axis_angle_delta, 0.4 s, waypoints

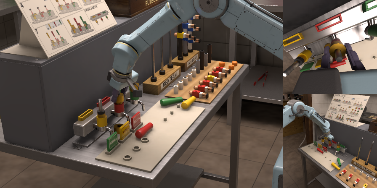R 755 13 112, 34 -6 -94, -18 -98 0, 35. Base. Camera 8 1260 741, 42 -82 -39, -89 -44 -4

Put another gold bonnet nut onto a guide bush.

position: 0.0 0.0 0.1; rotation: 0.18 0.93 -0.32 0.1; gripper: 4.7
base: 0.0 0.0 0.0
